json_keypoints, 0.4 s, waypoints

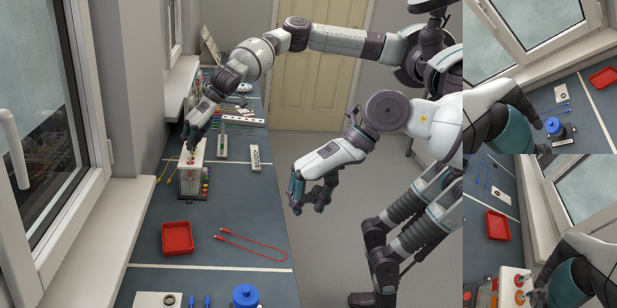R 881 170 199, 30 -8 -95, 46 88 7, 0, tips 22 43 153, 24 70 155, 9 55 84. L 525 626 308, 0 1 -100, -93 -38 0, 15, tips 22 -34 153, 23 -83 155, 9 -54 93. Base. Camera 643 1279 777, 8 -88 -48, -99 -11 4
{"right": {"points": [845.2, 179.8, 313.1, 876.1, 161.3, 198.2, 885.4, 178.9, 199.6], "thumb": [22.2, 43.1, 152.8], "index": [24.4, 69.6, 155.1], "middle": [8.9, 54.8, 83.6]}, "left": {"points": [524.3, 625.0, 427.6, 508.7, 619.2, 307.5, 540.6, 632.2, 307.7], "thumb": [21.5, -33.7, 153.1], "index": [23.0, -82.9, 155.1], "middle": [8.6, -54.3, 92.8]}, "base": [0.0, 0.0, 0.000]}

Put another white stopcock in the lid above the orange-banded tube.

{"right": {"points": [845.2, 180.3, 299.8, 876.1, 161.8, 184.8, 885.5, 180.0, 186.3], "thumb": [23.1, 47.3, 151.7], "index": [25.3, 64.3, 153.8], "middle": [8.9, 54.7, 83.4]}, "left": {"points": [524.5, 625.1, 427.5, 508.9, 619.3, 307.4, 540.7, 632.3, 307.6], "thumb": [21.2, -33.3, 153.1], "index": [23.1, -83.0, 155.0], "middle": [8.6, -54.2, 92.8]}, "base": [-0.2, 0.0, 0.000]}
